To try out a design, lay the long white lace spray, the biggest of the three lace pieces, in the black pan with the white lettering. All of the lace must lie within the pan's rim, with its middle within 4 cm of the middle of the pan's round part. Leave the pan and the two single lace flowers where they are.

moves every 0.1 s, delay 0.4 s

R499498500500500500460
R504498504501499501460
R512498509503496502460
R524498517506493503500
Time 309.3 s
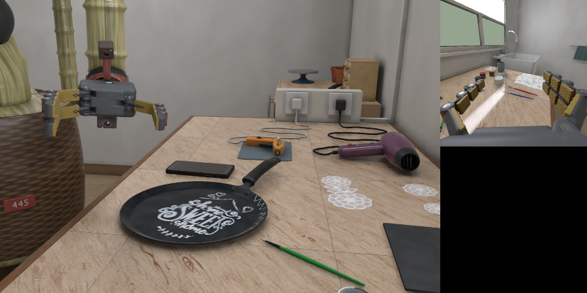C516 R461528385525508403404490475132e438418454

R534499524509491505500
R541501529510489507460
R545502531511487507460
R546504530511487507460
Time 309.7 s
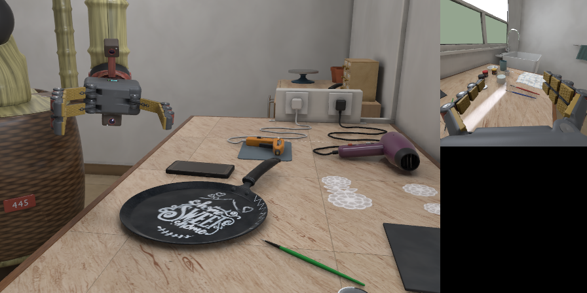C516 R466528389529512405405489469128e437415458

R545505530510487508460
R545507530510487509460
R545508530510487509465
R545508530509487509500
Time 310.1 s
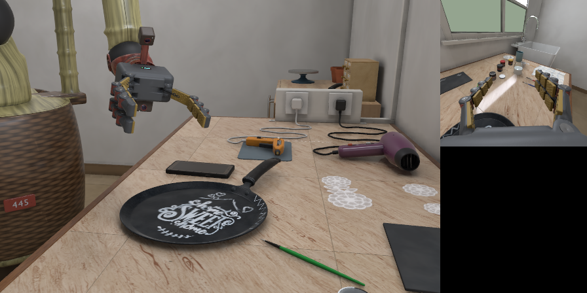C516 R485529401542529414413485453094e433407466

R545509530509486509500
R545510529508486509500
R543513528508487509500
R541515528507487509500
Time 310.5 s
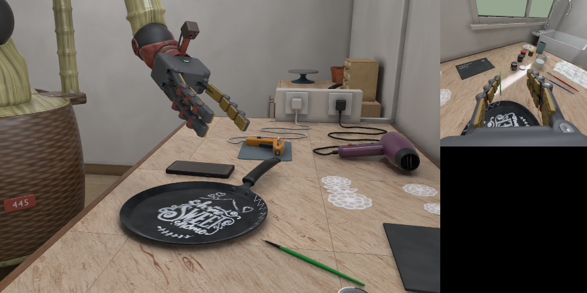C516 R504534413551545427425482436057e432404471

R540516526507488509500
R539518525506488509500
R538519525506488509500
R537521525505488508500
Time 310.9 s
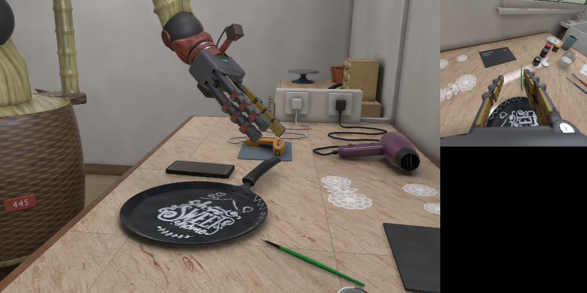C516 R523539425556559442440480422050e436405472

R535521524505489508500
R534522522504489508500
R533521521504490507500
R527519519504491506500
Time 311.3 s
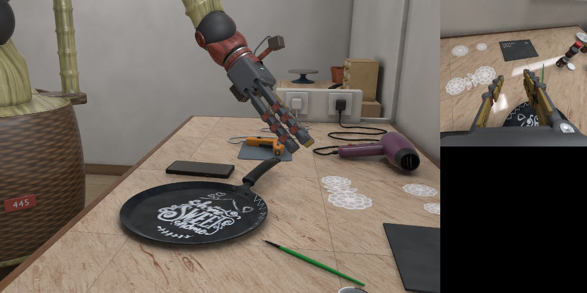C516 R540548436556571457457480412050e444410473

R521514515503493505500
R512507508
R504502503
R498499500500499500500
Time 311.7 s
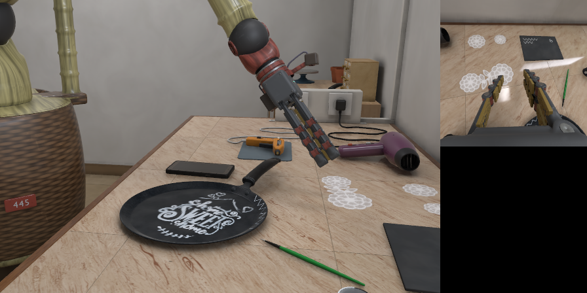C516 R554558444552579468471481406050e454418473

hold
hold
hold
hold
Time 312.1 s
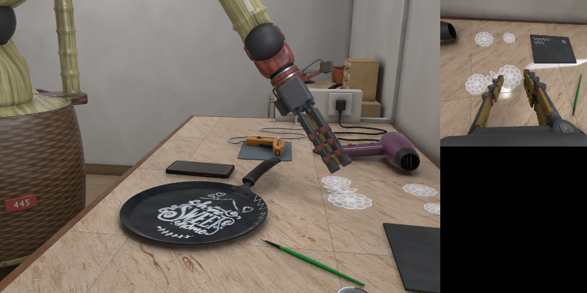C516 R558560447551581471475482405050e457420473

hold
R496497500
hold
R496498500
hold
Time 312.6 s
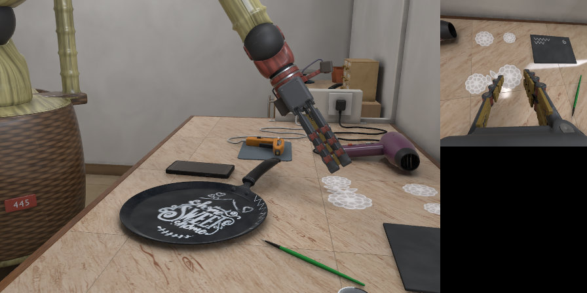C516 R558560447551581471476482405050e457421473

hold
R502505498
R506513496
R509520494500499500500
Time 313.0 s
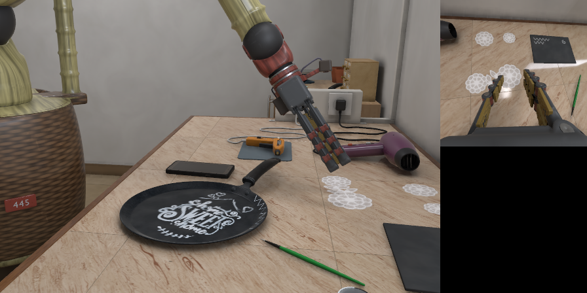C516 R557560446551581471476482405050e456420473

R511521493
R509520494500499499500
R507517496
R504513497
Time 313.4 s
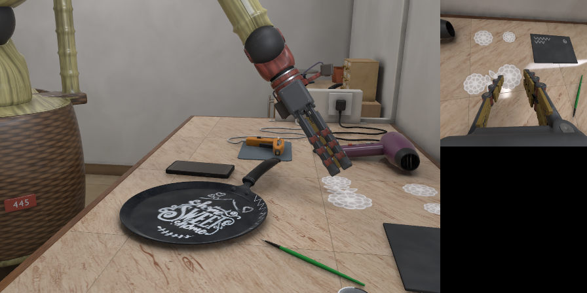C516 R559564445551581471476482405050e460425472

R501510498
R499508499
R498506500
R498504501
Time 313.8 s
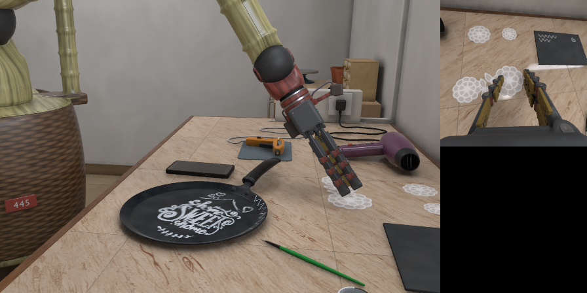C516 R563573443552581472477482404050e464433470

hold
hold
R497502499
hold
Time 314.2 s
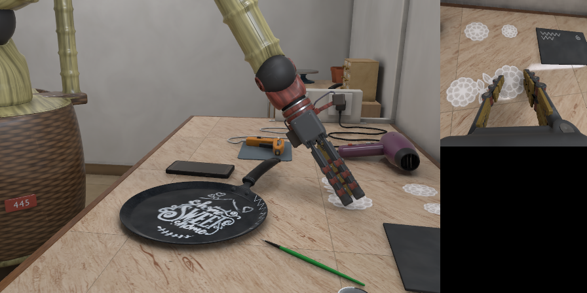C516 R564576443552581472477482404050e465435470

hold
hold
R496500500500500500490
R496500500500500500490
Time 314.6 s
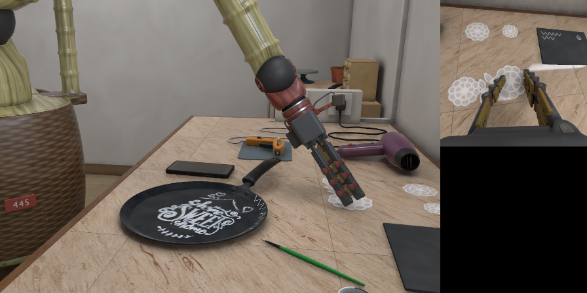C516 R564576443552581472477482404049e465435470

R497500500499500500490
R497500500
R497500500500500501490
R497500500500500501490
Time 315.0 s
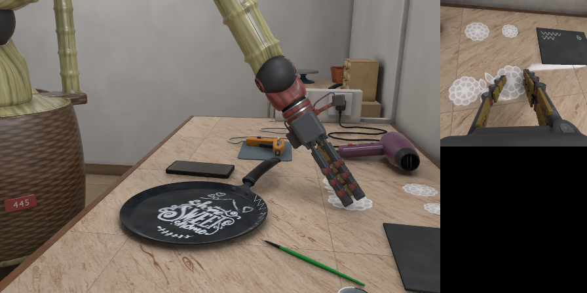C516 R564576443552581473477483404049e465435470

R497500500500500500490
R497500500500500500490
R497500500500500500490
R497500500500500500490
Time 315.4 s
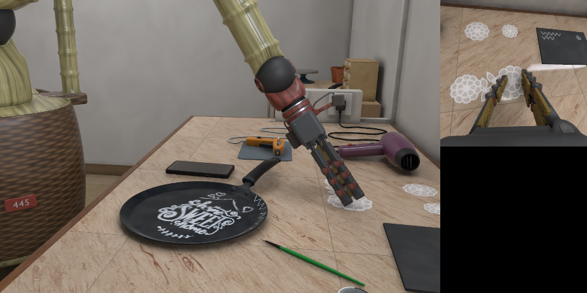C516 R564576443552581472477482404038e465435470

R497500501500500500490
R498501501500500500492
R498501501500500500493
R497500501500500500495
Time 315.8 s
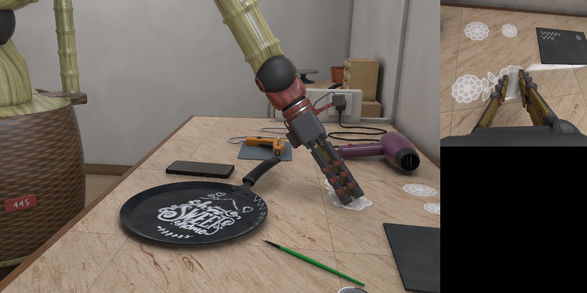C516 R564576442552581472477482404020e465435470

hold
R498500500
R498498500
R497490501501501500500
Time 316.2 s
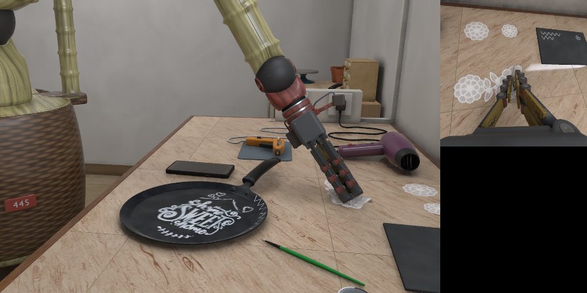C516 R564576443552581472477481405003e465435470

R495480502
R493466503500503500500
R490458504500505500500
R488454506500509500500
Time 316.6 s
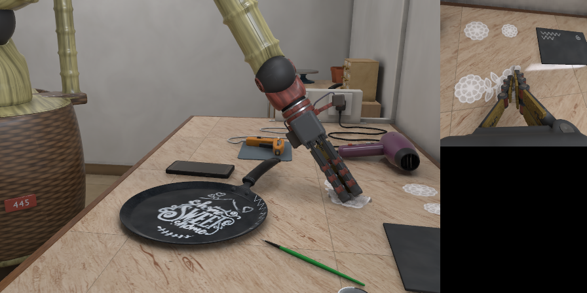C516 R564576443552581472477481405003e465434470

R485454508501512501500
R482456511501515502500
R478457512501517502500
R471462516501518502500
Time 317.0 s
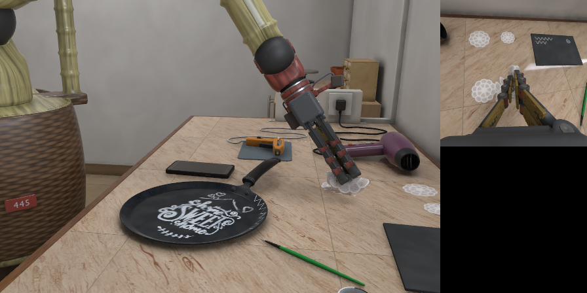C516 R562562444550581469471482406003e459422473

R466466518501518501500
R461472521501517501500
R459476523501516502500
R459481523501514502500
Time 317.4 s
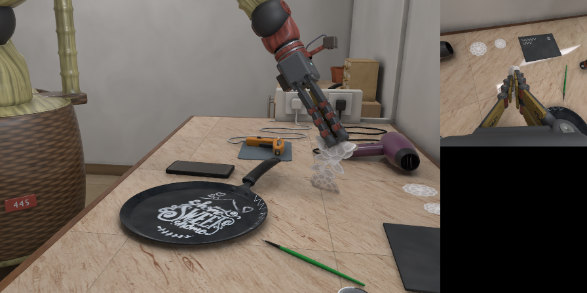C516 R554544448541582460452483414003e449411480

R462485522501512501500
R469491517501510501500
R478495511501507501500
R488498505
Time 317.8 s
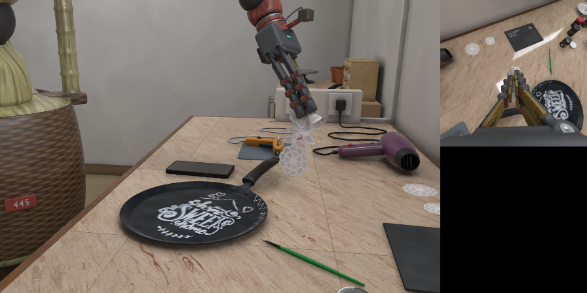C516 R539533457530583453434483427003e440402486

hold
hold
R498499501
hold
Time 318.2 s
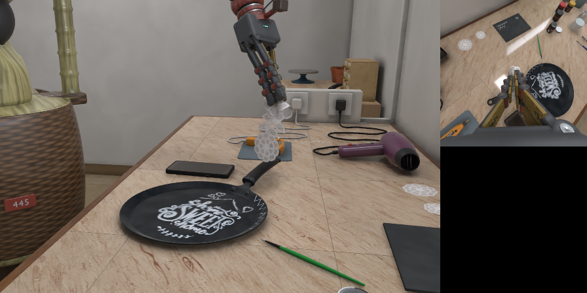C516 R528530463524584451426484435003e435399489

hold
hold
hold
hold
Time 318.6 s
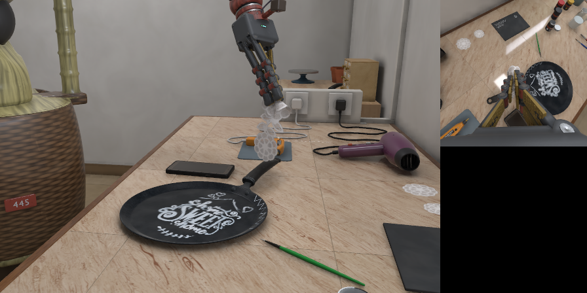C516 R528530464524584451426483435003e435399489

hold
hold
hold
hold
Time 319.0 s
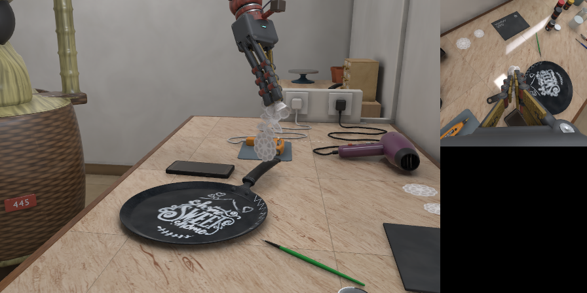C516 R528530464524584451426483435003e435399489

R491502495500502500500
R482508489500504500500
R471515481501505500500
R465519475501504500500
R462521471500503501500
R464521470
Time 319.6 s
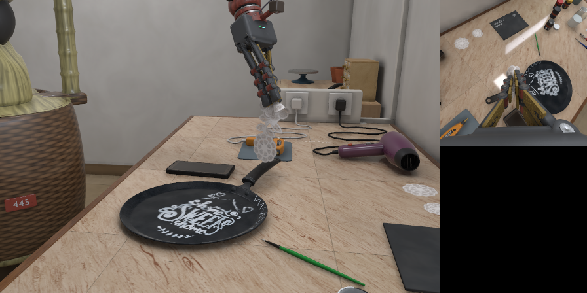C516 R525532462522584450424483437003e435399488

R466522469500501500500
R467522468
R467522468
R468523468e510508481
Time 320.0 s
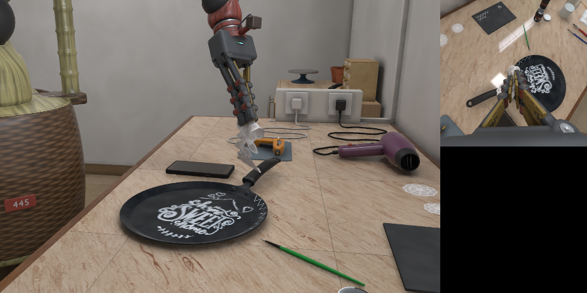C516 R510541450520584450422483440003e434398483

R470524470e513511481
R472526473e514514481
R474526475e513516482
R476524477e514516481
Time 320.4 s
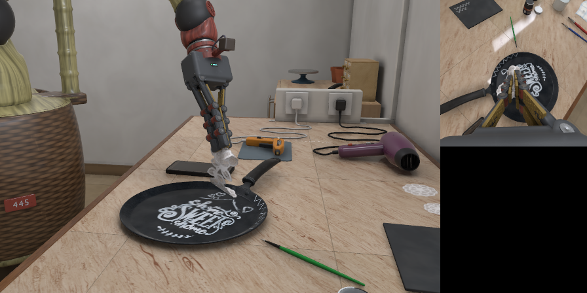C516 R497551437520585451421484441003e434399476

R480522481
R483521485
R488519489499500500500
R491518493
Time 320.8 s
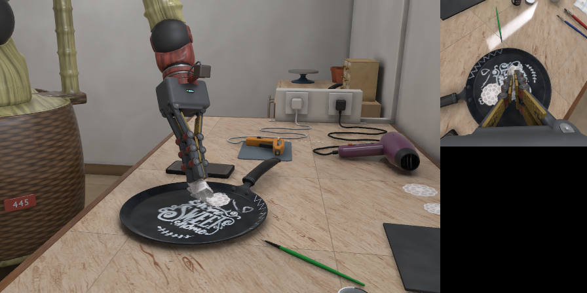C516 R486563426520585451421484441003e439405467

R494515496
R496511497
R497505499
hold
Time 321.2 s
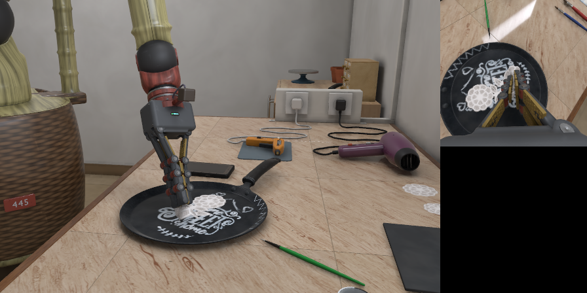C516 R481572421519585450421483441003e443411462

R498502500
hold
hold
R498500500500500500540
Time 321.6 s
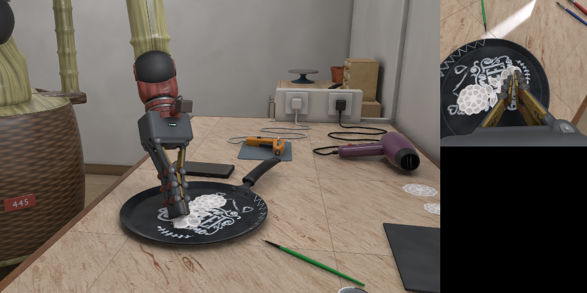C516 R480575420520584450421483441003e445414461

R498499500500500500540
R498499500500500500540
R498498500500500500540
R499497500500500500540
R499496500500500500540
R498490501500500500540
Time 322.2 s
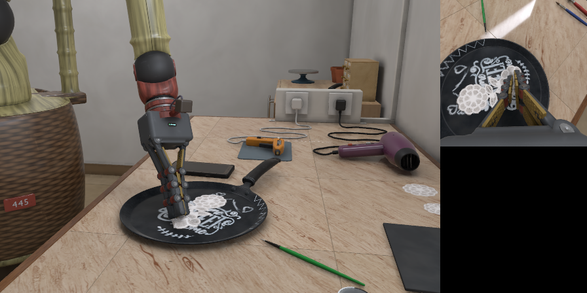C516 R480575420519584450421483441003e445414461

R498482502500500499540
R497470504500500499540
R496463507500500500540
R495458510500500500540
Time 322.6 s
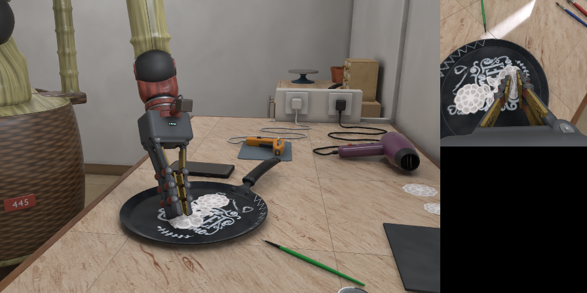C516 R480574420519584450421483441023e444412461

R494458514500500500540
R492460516500500500540
R492465517500500500540
R493473514500501500540
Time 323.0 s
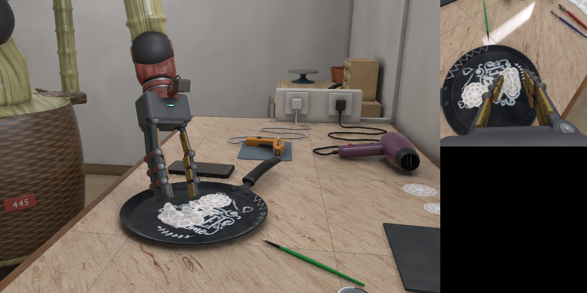C516 R479562422520584450421483441059e433401466

R495481510500501501540
R497490505501500501533
hold
hold
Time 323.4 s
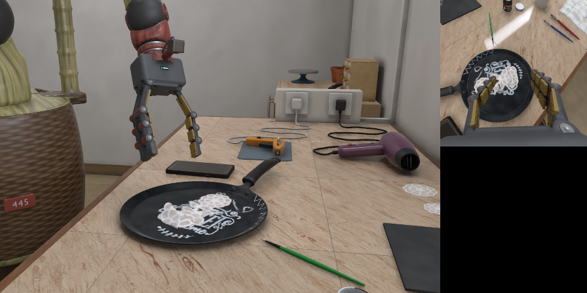C516 R477546429520584450421484441095e420391472

hold
hold
hold
hold
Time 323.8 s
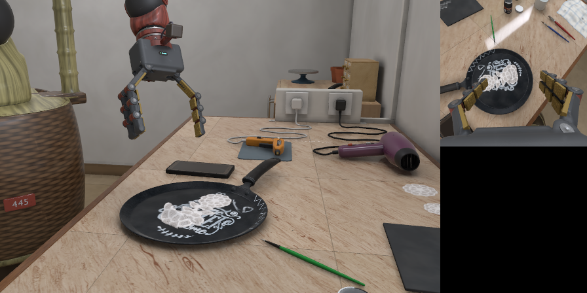C516 R476543431519585451421483441129e418389473

R499498500
hold
hold
hold
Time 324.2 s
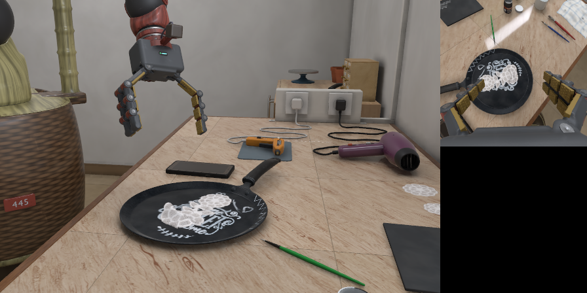C516 R476543431519585450421483441132e418389473

hold
hold
hold
hold
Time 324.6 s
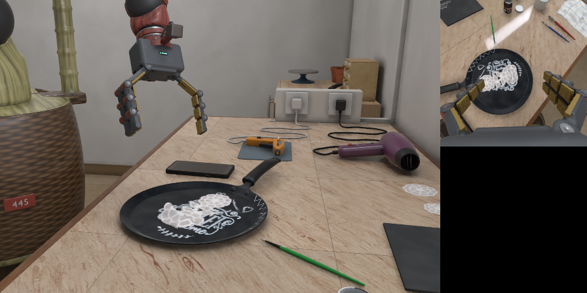C516 R476543431519585450421483441132e418389473

done
